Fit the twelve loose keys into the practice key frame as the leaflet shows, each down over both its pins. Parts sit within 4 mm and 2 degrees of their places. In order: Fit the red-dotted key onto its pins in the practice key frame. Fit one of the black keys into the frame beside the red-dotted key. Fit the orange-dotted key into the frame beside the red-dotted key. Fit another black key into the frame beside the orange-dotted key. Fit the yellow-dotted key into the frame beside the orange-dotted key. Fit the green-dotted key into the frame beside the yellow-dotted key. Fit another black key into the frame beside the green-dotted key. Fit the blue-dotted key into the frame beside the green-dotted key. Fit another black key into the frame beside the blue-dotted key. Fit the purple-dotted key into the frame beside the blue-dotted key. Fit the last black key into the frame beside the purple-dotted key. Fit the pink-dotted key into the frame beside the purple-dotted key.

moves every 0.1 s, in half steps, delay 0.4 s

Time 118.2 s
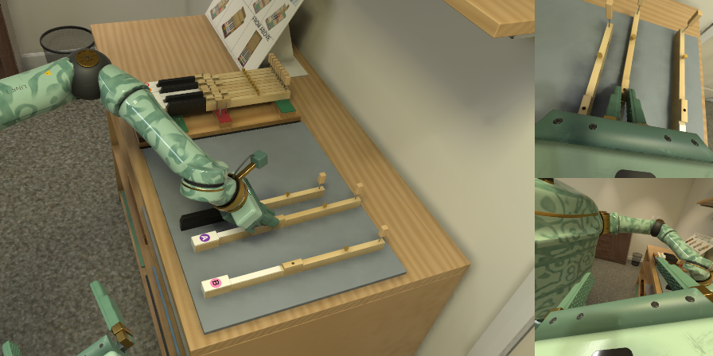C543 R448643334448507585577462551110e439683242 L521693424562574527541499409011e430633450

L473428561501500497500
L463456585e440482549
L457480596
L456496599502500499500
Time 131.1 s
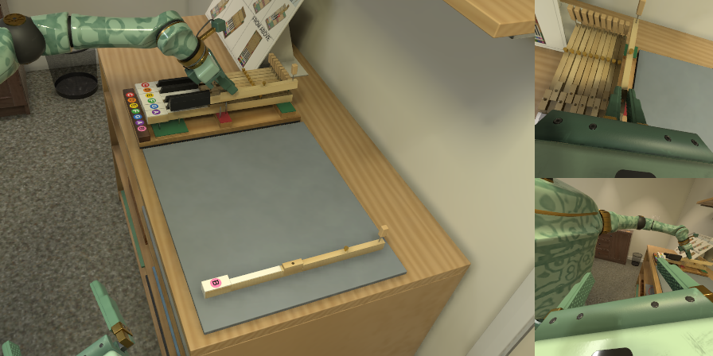C543 R448643334448507585577462551110e439683242 L495676509562574525539498408011e392633473

L496508506501500497500
L497506504501500497500
L498504501
L498504501
L498506501
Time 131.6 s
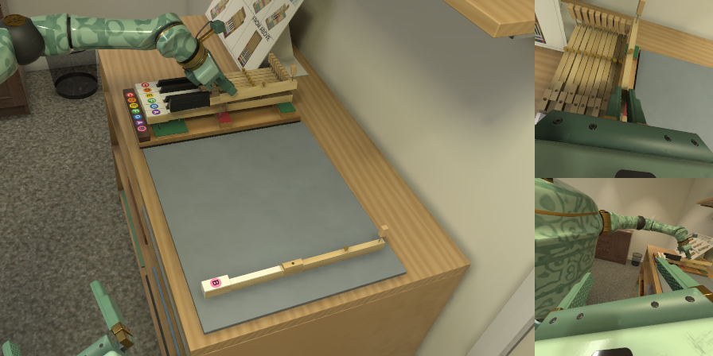C543 R448643334448507585577462551110e439683242 L495677510563574525539498408011e391634474

L499508498
L499510498
L499510498501500502500
L500510500499500503500
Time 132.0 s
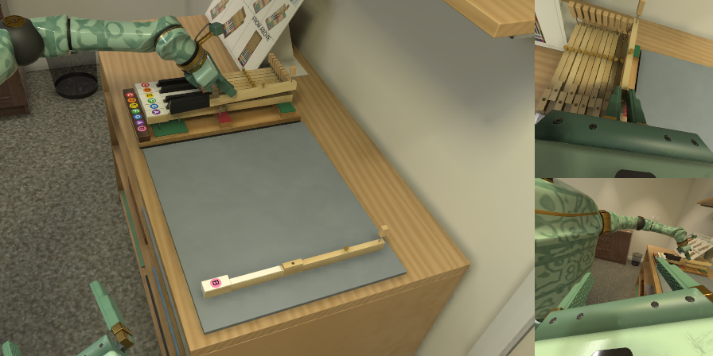C543 R448643334448507585577462551110e439683242 L494679510563573525539498408011e391634474

L500510500
L499510498498502501500
L499510498
L500508500499500503500
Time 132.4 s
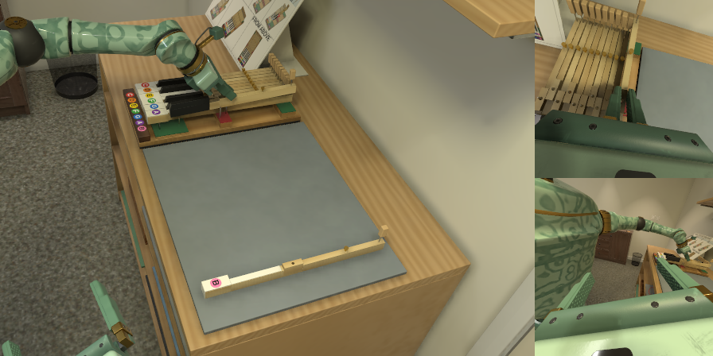C543 R448643334448507585577462551110e439683242 L494681510562574525539499408011e392635474

L500508500
L499508498
L499510498
L500510500498500501500
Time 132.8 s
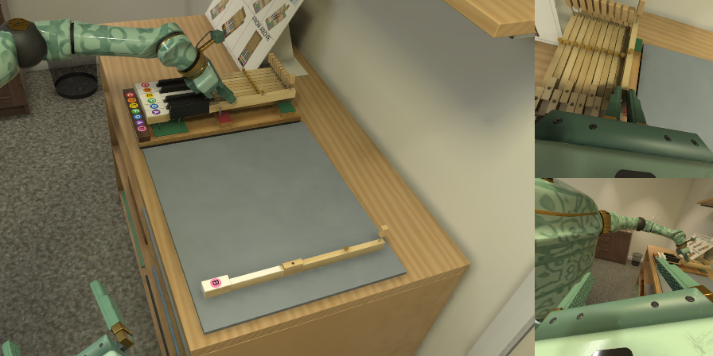C543 R448643334448507585577462551110e439683242 L495684510562575524538499408011e393636473

L500508500499502503500
hold
L497498499500500500500
Le498494501
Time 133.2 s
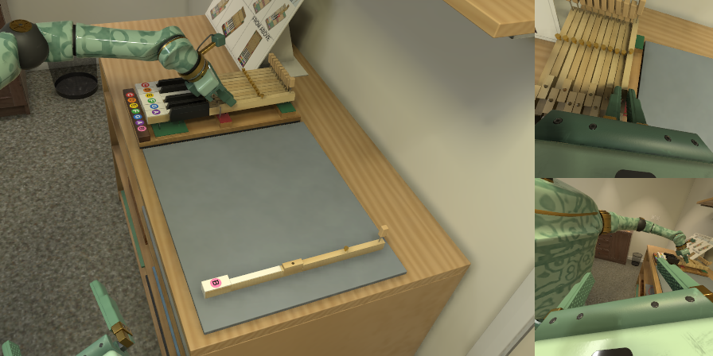C543 R448643334448507585577462551110e439683242 L495686510561575524538499408011e393636473

hold
hold
hold
hold
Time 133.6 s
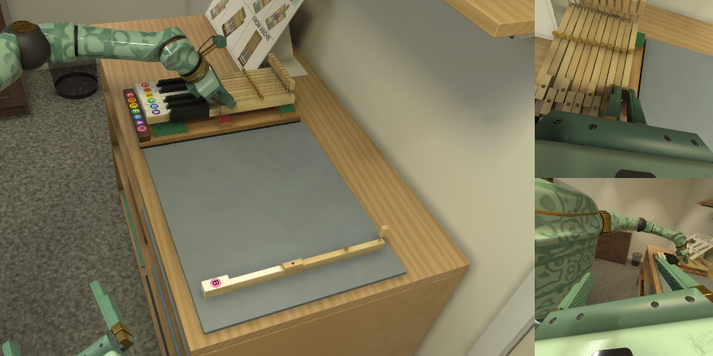C543 R448643334448507585577462551110e439683242 L495687510560576523538498407011e394636473

L500498500500500500510
L500498500500500500507
hold
hold
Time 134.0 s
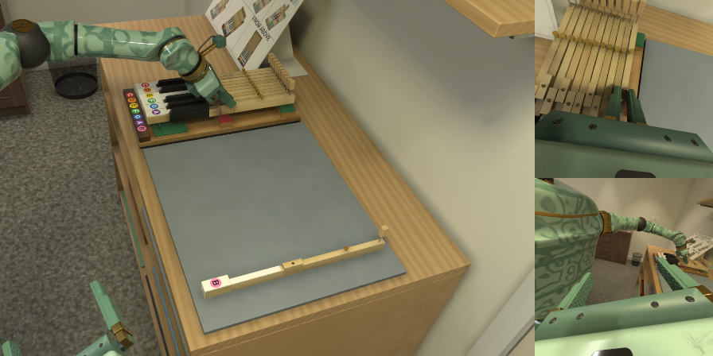C543 R448643334448507585577461551110e439683242 L495687510560576523538498407011e394635473

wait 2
L500474496
L503450485500500500506
L513448451
L524466416
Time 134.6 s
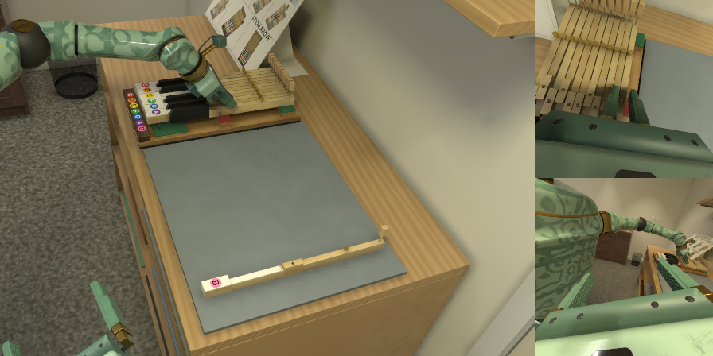C543 R448643334448507585577462551110e439683242 L495686510560576523538498407018e394635473

L532484396502500499500
L532494391501500497500e517486494
L533498389e530484489
L533498389e537486485
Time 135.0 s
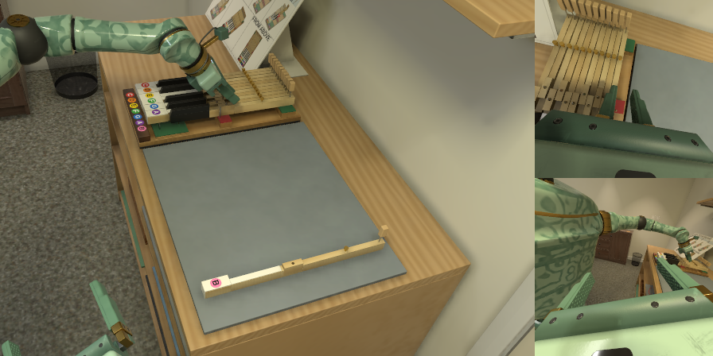C543 R448643334448507585577461551110e439683242 L497678501560576523538499407024e394632473

L533498389500500500500e545488482
L532500391e547486478
L532498391499500498500e552484473
L532498391e558486468
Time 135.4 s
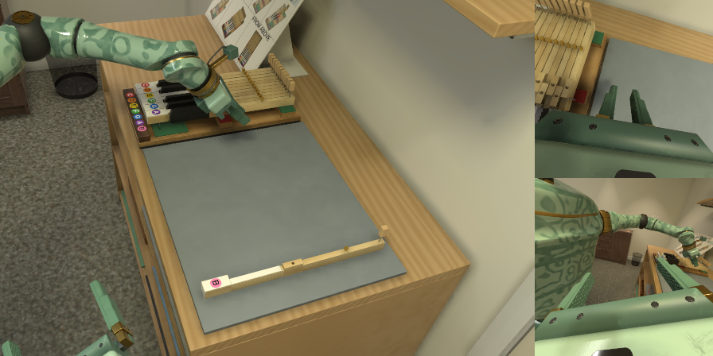C543 R448643334448507585577461551110e439683242 L504677478561575524538499408024e399630471

L531498390501500497500e559484463
L533500389
L533498389
L531498390
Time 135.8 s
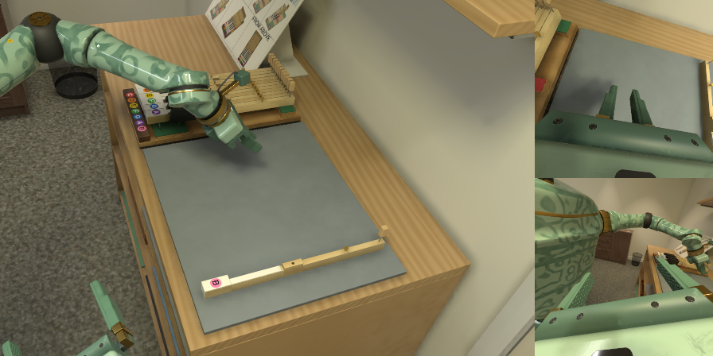C543 R448643334448507585577461551110e439683242 L511677455561575525539498408024e410627465

L532498391
L532498391
L530498392501500497500
L528498398e551490429
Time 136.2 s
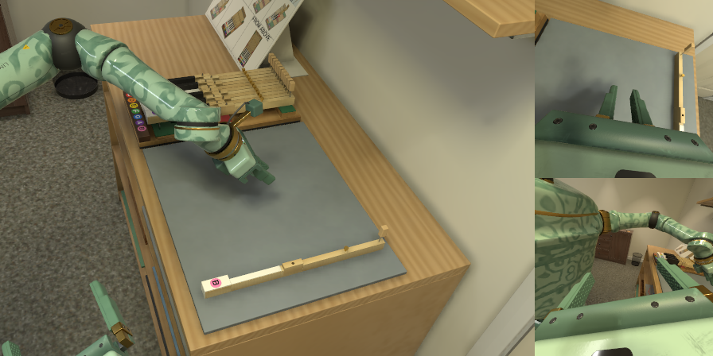C543 R448643334448507585577462551110e439683242 L518677432562574525539499408024e423624455

L523498414
L517498437
L509498466
hold
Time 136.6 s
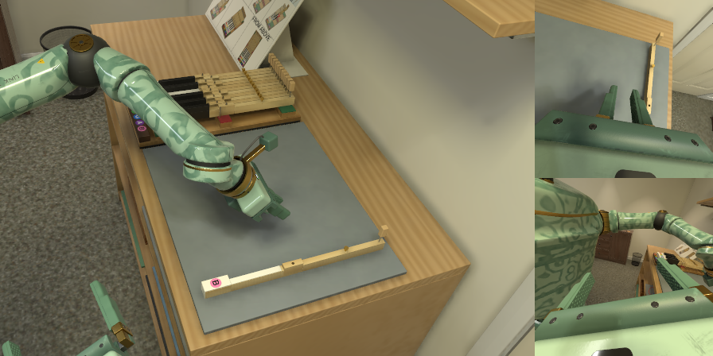C543 R448643334448507585577462551110e439683242 L524677410562574526539499408024e435623441

hold
hold
hold
hold
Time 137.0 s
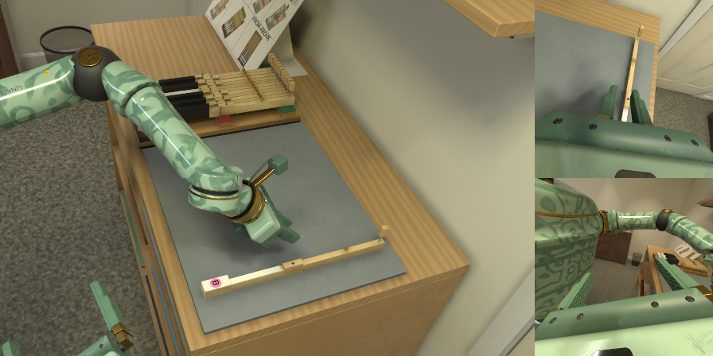C543 R448643334448507585577461551110e439683242 L527677402562574526539499408024e439622434

B501494500
B503486500
B504484500
hold
hold
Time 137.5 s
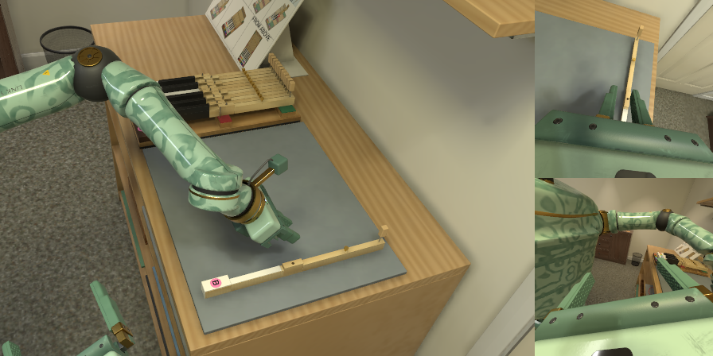C543 R448643334448507585577462551110e440683241 L527677401563574525539499408024e439623433

hold
hold
hold
hold
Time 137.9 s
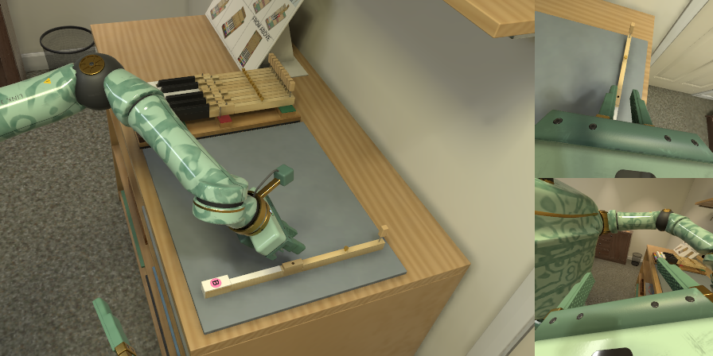C543 R450643328448507585577462550110e441683237 L529677396562574526539499408024e441623429

hold
hold
hold
L498512501
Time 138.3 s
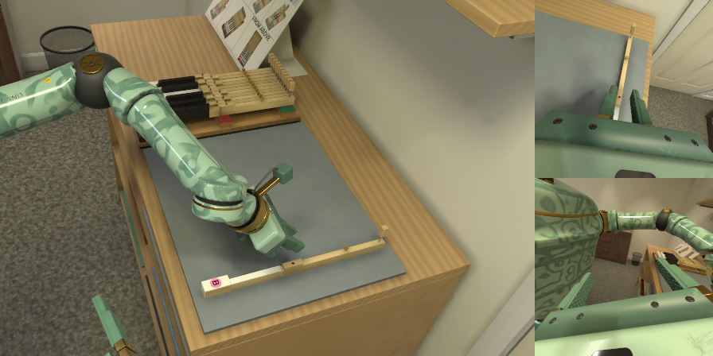C543 R449643329448507585577462550110e441683237 L529677397562574526539499408024e441623429

L498524501
L499536498
L499540498
L497544499
